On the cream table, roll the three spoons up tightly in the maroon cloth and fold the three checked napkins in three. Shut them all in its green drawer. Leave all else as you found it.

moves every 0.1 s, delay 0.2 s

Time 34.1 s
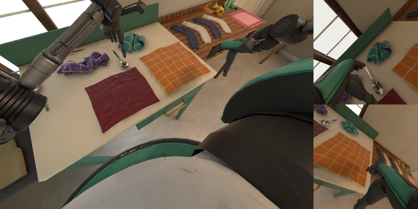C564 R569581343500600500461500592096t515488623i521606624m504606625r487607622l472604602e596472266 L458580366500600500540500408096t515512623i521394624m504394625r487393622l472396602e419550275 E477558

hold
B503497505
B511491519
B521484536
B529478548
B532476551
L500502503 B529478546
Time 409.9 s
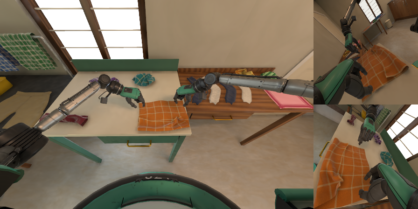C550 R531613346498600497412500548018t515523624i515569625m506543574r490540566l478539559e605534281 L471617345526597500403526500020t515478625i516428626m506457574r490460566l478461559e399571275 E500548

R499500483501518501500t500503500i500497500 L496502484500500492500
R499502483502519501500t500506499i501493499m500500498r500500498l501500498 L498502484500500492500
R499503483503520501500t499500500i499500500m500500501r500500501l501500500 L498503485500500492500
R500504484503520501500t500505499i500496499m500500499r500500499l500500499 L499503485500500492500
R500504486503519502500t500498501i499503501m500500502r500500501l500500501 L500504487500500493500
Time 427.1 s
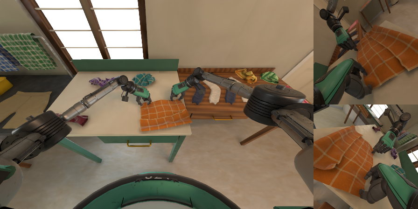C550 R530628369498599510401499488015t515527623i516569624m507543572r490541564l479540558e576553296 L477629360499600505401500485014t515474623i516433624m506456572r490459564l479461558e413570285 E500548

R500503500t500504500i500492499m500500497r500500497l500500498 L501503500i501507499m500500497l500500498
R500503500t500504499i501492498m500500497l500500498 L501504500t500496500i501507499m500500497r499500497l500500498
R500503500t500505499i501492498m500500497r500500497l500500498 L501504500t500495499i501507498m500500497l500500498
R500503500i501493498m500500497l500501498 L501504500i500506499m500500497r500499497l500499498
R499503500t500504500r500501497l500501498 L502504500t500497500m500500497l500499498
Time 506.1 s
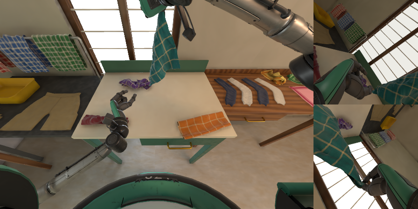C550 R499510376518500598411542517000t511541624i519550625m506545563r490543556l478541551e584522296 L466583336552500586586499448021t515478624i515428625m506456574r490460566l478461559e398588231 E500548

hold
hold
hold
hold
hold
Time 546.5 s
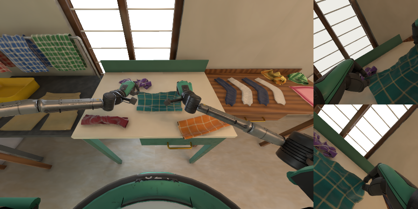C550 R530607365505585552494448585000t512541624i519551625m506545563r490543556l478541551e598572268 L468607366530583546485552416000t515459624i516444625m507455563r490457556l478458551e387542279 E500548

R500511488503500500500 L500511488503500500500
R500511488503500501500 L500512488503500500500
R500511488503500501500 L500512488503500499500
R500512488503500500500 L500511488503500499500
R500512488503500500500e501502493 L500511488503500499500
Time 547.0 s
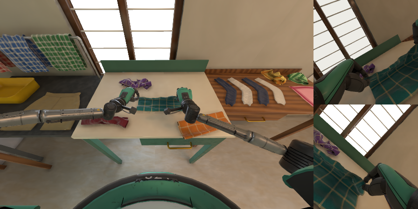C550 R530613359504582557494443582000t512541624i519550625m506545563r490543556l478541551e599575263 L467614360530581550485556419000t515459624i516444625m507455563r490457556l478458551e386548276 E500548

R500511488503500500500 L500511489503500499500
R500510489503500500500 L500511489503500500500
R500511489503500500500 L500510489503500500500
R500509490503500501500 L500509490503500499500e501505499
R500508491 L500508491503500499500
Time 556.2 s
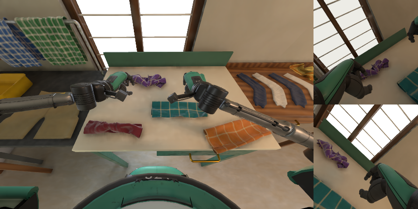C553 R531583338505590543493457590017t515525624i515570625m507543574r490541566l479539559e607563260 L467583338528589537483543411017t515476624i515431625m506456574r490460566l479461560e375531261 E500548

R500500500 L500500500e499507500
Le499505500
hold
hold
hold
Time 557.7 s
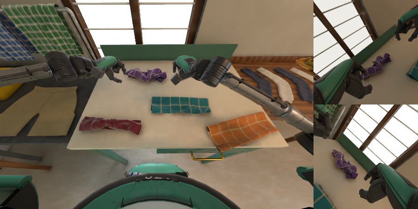C555 R520577348489592538470461587016t515525624i515569625m507543574r490541566l479539559e604561266 L456578347527593525465534413017t515476624i515431625m506456574r490460566l479461560e373526257 E500548

R474503530499481499500t500499501i500500501 L485505528497515507500t501494499i501506499m500500498r500499498l500500498
R474504530500481499500t500502500i500498500 L489506528498516508500t500501500i500499500m499500500r499500500l500501500
R474505530501481498500t500499500i500501500 L491508528498517508500t500501500i500499500r500500501
R474507528501482498500i499500500 L492509527499518509500t499504501i499496501l500500501e520505530
R475508527501483497500t500499500 L493510527500517509500m500500501
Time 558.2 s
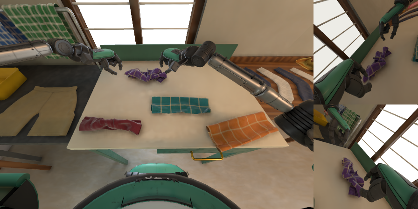C555 R505579364477593528441464572013t515527624i515567625m507543574r490540566l479539559e595559278 L447580362519597513437523425011t515471623i516435625m506456573r490460565l479461559e378523267 E500548

R477509525501484497500i500499500 L495511526501517509500
R478509523501485497500t500501500 L497513524500516508500t500499500i500501500
R480509521501487497500 L498512523501515508500t500499500i500501500
R482509519501488497500 L499511521501514508500
R484508516501490497500 L500511518502513507500
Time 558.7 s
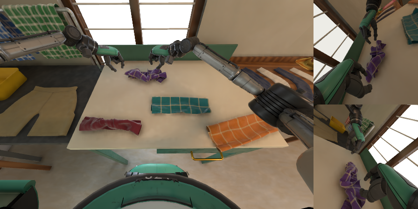C555 R493583377475594522421467552013t515527624i515567625m507543574r490540566l479539559e580556290 L444586375508599508416511447014t515474624i515433625m506456574r490460566l478461559e390527282 E500548

R487506513502492497500 L502509515502511506500
R492503508502495498500 L501506508501506504500
hold
hold
R500499499500500500500
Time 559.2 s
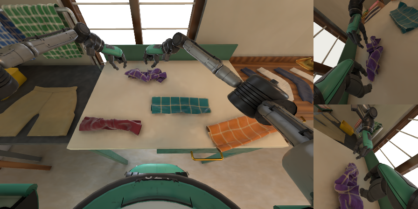C555 R487586384476595521414469540013t515527624i515567625m507543574r490540566l479539559e564553296 L444591382500600509407504463014t515473624i515433625m506456574r490460566l478461559e403531291 E500548

hold
hold
hold
R500500499
R500500499500498499500 L502500501501502500500
R498501499500494496500 L504501504501504499500
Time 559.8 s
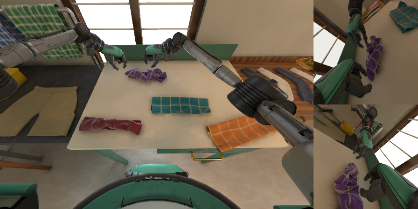C555 R487586384476595521414469540013t515527624i515567625m507543574r490540566l479539559e564553296 L444591382500600509407503463014t515473624i515433625m506456574r490460566l478461559e403531291 E500548

R496501500500491494500t500499500 L507503506502506499500t500498500i500503500
R494503501500489492500 L508505507503507499500t501493499i501507499m500500498r500500498l501500499
R494504500500489492500 L508505507503508499500t500498500i500502500m501500500r499500500l501500500
R495504499500490492500 L508507507502508499500m500500501
R497505499500492494500 L507508505502506499500m500500501r500500501l500500501
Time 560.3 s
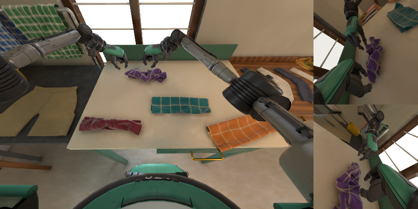C555 R486587384480596518408476530013t515527624i515567625m507543574r490540566l479539559e558550298 L446592384502599512405505470010t515471624i516436625m506456574r490460566l479461559e407533294 E500548

R497507500500495496500 L506509503
R498508500 L502510502501501500500
R498509500500499499500 L501511501
R500510500 L501512500
R500510500 L501512500
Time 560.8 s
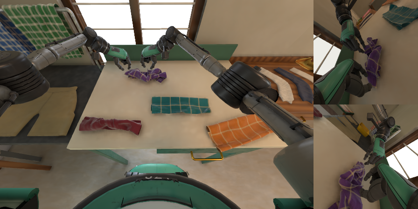C555 R484590384487598516403484518014t515527624i515567625m507543574r490540566l479539559e549546299 L449596387504599514403507479010t515471624i516436625m506456574r490460566l479461560e415537297 E500548

R500510500 L500511500
R499509499 L500510500
R500506499 L500507500
R500503500 L500504500
hold
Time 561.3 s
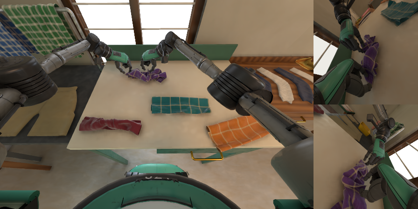C555 R484596384487598516403484518014t515527624i515567625m507543574r490540566l479539559e547547299 L449602387504599515403507479010t515471624i516436625m506456574r490460566l479461560e417540297 E500548

hold
hold
hold
Rt500501500 L500495500t500501500i500499500
Rt500502500i500498500 L500492500t500502500
R500500500501500500500t500503499i500497499 L500490500
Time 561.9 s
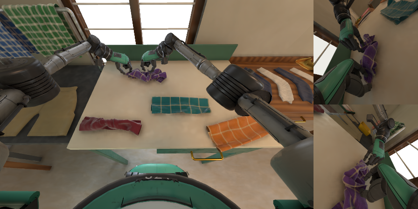C555 R484596384487598516403484518014t515527624i515567625m507543574r490540566l479539559e547547299 L449603387504599515403507479010t515471624i516435625m506456574r490460566l479461560e418541297 E500548

Rt501507498i501493498m500500498r500501498l500501498 L501491499499500500500t500501500i499499500
R500501500t500504500i500496500m500500501r500501500l501500500 L503493500
R500501501t500504501i500496501m500500501l500500501 L506496500e502494502
Rt500500501i500500501r500500501 L506499501e503496500
R500500500t500503500i500496500 L505501501
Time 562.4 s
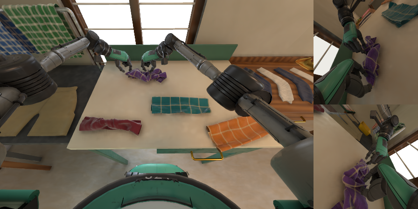C555 R484597384487598517403484518005t515532623i516562625m507543574r490541565l479539559e547548299 L450599387504599514403507479012t515473624i515434625m506456574r490460566l479461560e417539298 E500548

Rt500504500i500496500 L503505500
L501508500
Rt500504500i501496500 L500509500
Rt500504500i501495500 L500508500
Rt500504500 L499505500
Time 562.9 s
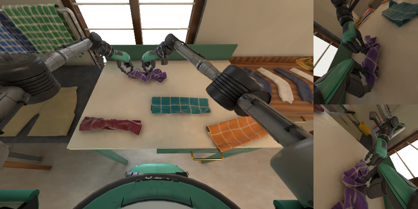C555 R484597384487598517403484518000t515536624i516557625m507543574r490540566l478539560e546548299 L452602388504599514403507479012t515473624i515434625m506456574r490460566l479461560e419539298 E500548

Rt499504500i500495500
Rt499504500i500495499
Rt500506500i501494499
Rt500507499i501494498
Ri501496499
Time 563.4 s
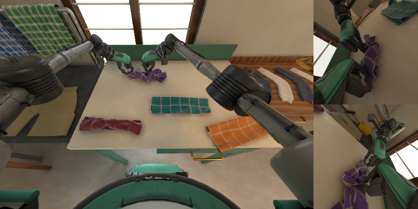C555 R484597384487598517403484518000t515539625i516554626m507543574r490540566l478539560e546548299 L452603388504599514403507479012t515473624i515434625m506456574r490460566l479461560e421540298 E500548

Rt501507498i501493498m500500499l501500499
Rt501511496i502488496m500500497r500500497l501500498
Rt501515494i502484494l501500497
Rm500500497r500500497
Rm500500497r500500497l501500497
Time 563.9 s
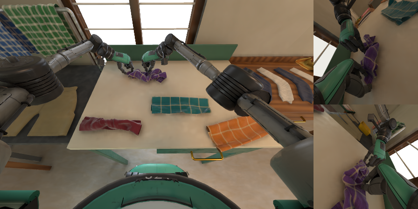C555 R484597384487598517403484518000t515540625i516553626m507543572r490540564l479539558e546548299 L452603388504599514403507479012t515473624i515434625m506456574r490460566l479461560e421540298 E500548

Rm500500497 L501501500
Rm500500497r500500497l500500498 L501502500
Rm500500497r500500497l500500498 L501503500
Rm500500497l500500498 L500504500
Rm500500497r499501497l500501498
Rm500500497l500501498 L500503500
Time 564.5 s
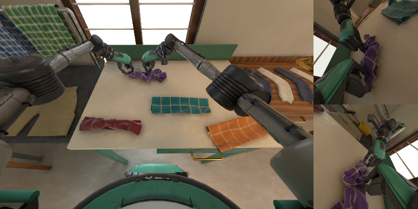C555 R484597384487598517403484518000t515540625i516553626m507543567r491540560l479539554e546548299 L452604388504599514403507479012t515473624i515434625m506456574r490460566l479461560e421540299 E500548

Rm500501498
R500500501r500501499l500501499 L500503500500500500500i500501500
Rm500501499 Lt501495499i501505499m500500499r500500499l500500499
Rm500501499r500501499l500501499 L501503500t501490498i502510497m500500497r500500497l500500497
Rr500501499 L502503500t501485496i502514496l501500497
Rr500502499 L503502500m500500497r500500497
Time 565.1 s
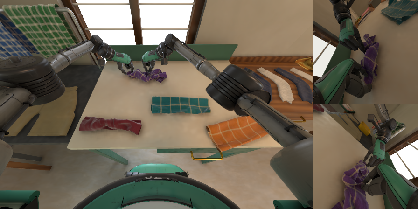C555 R484597384487598517403484518000t515540625i516553626m507544563r490542557l478541551e546548299 L452604388504599514403507478011t515472624i515436625m506456574r490460566l479461560e422540299 E500548

L503502500m500500497r500500497l501499497
L502501500t501495499i501504499m500500497
L501501500i501504499m500500497r500500497
L502502501t501494499i501505499m500500497r500500497l500500498
Lt501493498m500500497l500500498
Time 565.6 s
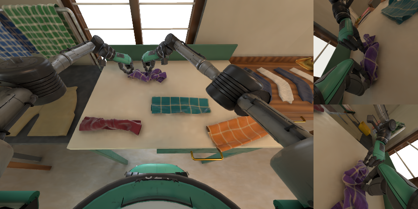C555 R484597384487598517403484518000t515540625i516553626m507545563r490543556l478542551e546548299 L453604388504599514403507478000t515461622i517447622m506456569r490460561l479460555e422541299 E500548

L502503500i501506498m500500497r500499497l500500498
L502503500t501492498i501507498m500500497l500499498
L502503500
L503503500m500499498r499499499
Lt501491497i501507497l500499499
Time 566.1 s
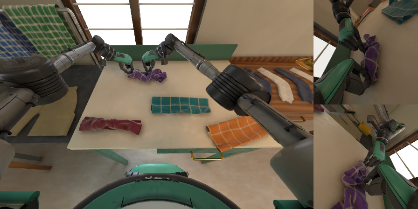C555 R484597384487598517403484518000t515540625i516553626m507545563r490543556l478542551e546548299 L453604388504599514403507478000t516461622i517448623m507456565r490459558l479460552e423541299 E500548

L503503501t501490497i501507497r500498499
hold
L502502500
Li500506498
L500502500
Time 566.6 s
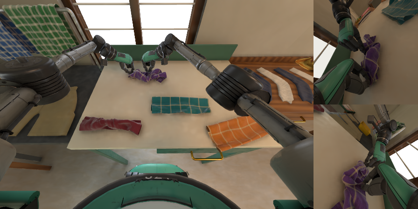C555 R484597384487598517403484518000t515540625i516553626m507545563r490543556l478542551e546548299 L454604389504599514403507478000t515459622i518450623m507455563r490457556l478458551e425541299 E500548

Lr499500500
Li501507497
hold
hold
L499498500i501507497
L499494499
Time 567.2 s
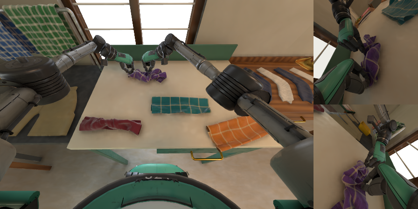C555 R484597384487598517403484518000t515540625i516553626m507545563r490543556l478542551e546548299 L454604389504599514403507478000t514459622i517449623m507455563r490457556l478458551e424541299 E500548

L497489499t502495499i501503499m500500502r500501502l500501501
L496486498500499500500t501503501i499496501m500500505r500502506l501502505
L494485497500496500500t501511502i498488502m500503508l501503506
L493485497499494500500t501507502i498492502m500501508l501501505
L491486497499491499500t501510501i499489501r500500502
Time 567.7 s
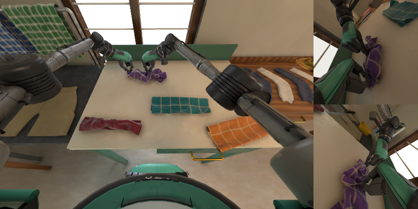C555 R484597384487598517403484518000t515540625i516553626m507545563r490543556l478542551e546548299 L453601388504599514403507478000t514460623i517448624m507455565r490459558l478459552e420539298 E500548

L490488496498490499500t500503500i499497500m500499503r500500502l500500502
L489491495498489499500t500507500i500493500m500500502
L490493496498491499500t500508500i500492500r500500502l500500502
L493496498499494499500r500500502
hold
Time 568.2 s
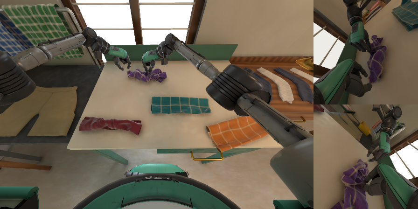C555 R484597384487598517403484518000t515540625i516553626m507545563r490543556l478542551e546548299 L448595386503599512408507462011t515472624i515434625m507456574r490459564l478461558e408535294 E500548

Lr500500501
hold
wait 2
R500492499499503501500 L497495496499497500500
R501485499499507503500 L494491492497493499500
R501479499499509504500e525502500 L491488490497491499500e481487489
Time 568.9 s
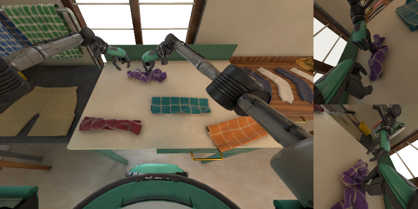C555 R484597384487598517403484518000t515540625i516553626m507545563r490543556l478542551e546548299 L447594386503599511409507459020t515478624i515429625m507457574r490459565l478461559e406534293 E500548

R501478498499510504500e525500500 L490489489497490499500e482487488
R500476498499511504500 L490488489497489498500e481487486
R500476497499511505500 L491489488496488497500
R500476496499512505500 L492491488496488497500
R501476496499512505500 L493493488496488497500
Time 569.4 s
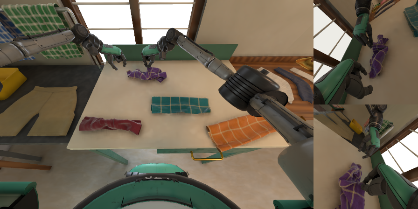C555 R484587384484597517408479533000t515540625i516553626m507545563r490543556l478542551e557548298 L443589381503600507417506445020t515478624i515429625m507457574r490459565l478461559e397529288 E500548

R500475496499513506500 L494493488497487497500
R500475495499513506500 L495493487497486496500
R499475494500514506500 L495495487496485496500
R499475494500515506500 L494495487496484495500
R499475493500515506500 L494495487497484495500
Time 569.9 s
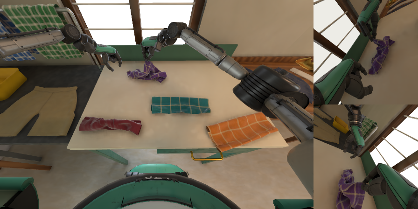C555 R484575382479596520419472552000t514540625i516553626m507545563r490543556l478542551e567547297 L440585375508600502432507427020t515478624i515429625m507457574r490459565l478461559e389524281 E500548

R500476493500515505500 L494495487497484494500e488491485
R499476492500516505500e509493499 L495495488497484494500e490490485
R499476492500516506500e507493499 L495496488497483494500
R498474492501516506500 L496496488497483494500
R499476492501516506500 L497498487497483494500
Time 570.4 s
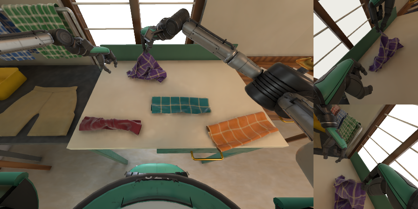C555 R483564379477594525436466569000t514540625i516553626m507545563r490543556l478542551e573545296 L438583369516599500453508412020t515478624i515429625m507457574r490459565l478461559e383520273 E500548

R498475492501516506500 L497498488497483494500
R498475493501516506500 L498498489497483493500
R498474493501516505500 L499498489498484493500
R499474493502516505500 L501499489498484493500
R498475492502516505500 L503499489499484494500
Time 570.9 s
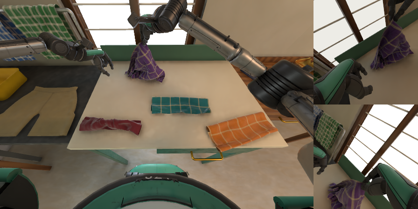C555 R483552375475591533462459583000t514540625i516553626m507545563r490543556l478542551e573543297 L436582363526596502482507402020t515478624i515429625m507457574r490459565l478461559e378518266 E500548

R499477492503516504500 L505499489499484494500
R498477493503515503500e488489505 L506499489499485494500
R498478493503515503500e487487505 L507499489499486493500
R498479494503514503500 L508499490500486493500
R498481494503513502500 L508499491500487494500
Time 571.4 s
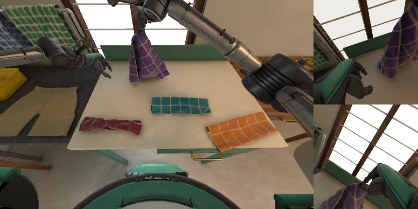C555 R482538372479587545492453588000t514540625i516553626m507545563r490543556l478542551e568540299 L438581357536593509513505401020t515478624i515429625m507457574r490459565l478461559e375519260 E500548

R498482494503513502500 L509500491500487494500
R498482494503513502500 L509500492500488494500
R499483495503512502500 L508499492500489495500
R499485496503511501500 L508500493500490495500
R499487496503510501500 L508500494500491496500
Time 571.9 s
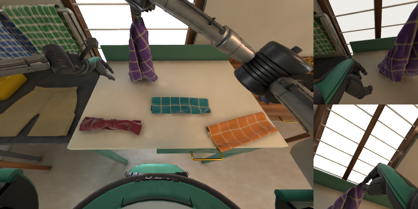C555 R481528369487584553515449584000t514540625i516553626m507545563r490543556l478542551e560535301 L442581353543588519536502407020t515478624i515429625m507457574r490459565l478461559e374521259 E500548

R499488496502508501500 L507500495501492496500
R500492498501505501500 L504500496
L502500498500498499500
hold
hold
